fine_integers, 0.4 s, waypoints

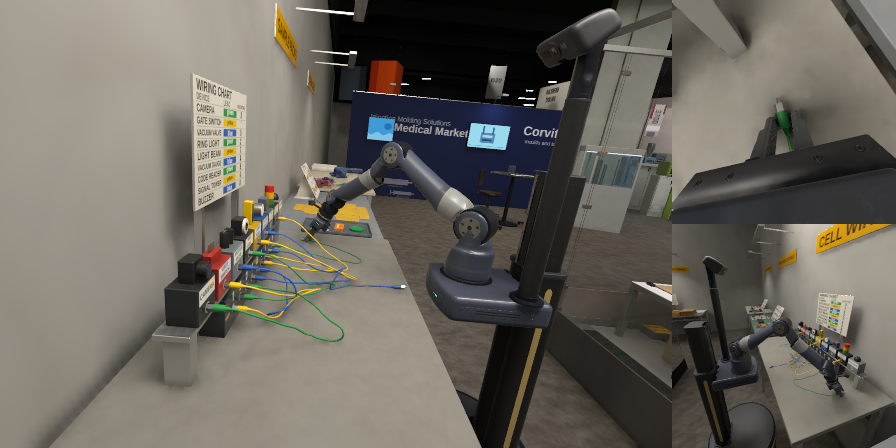R 622 -385 16, 49 -11 -87, -21 -98 1, 23. Base. Camera 505 1039 474, 0 -97 -26, -100 -2 9
62178,-38474,1559,29575,-3064,7936,2302,0,0,0

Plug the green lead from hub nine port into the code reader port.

62199,-38452,1502,29578,-3068,7929,164,-2,13,0
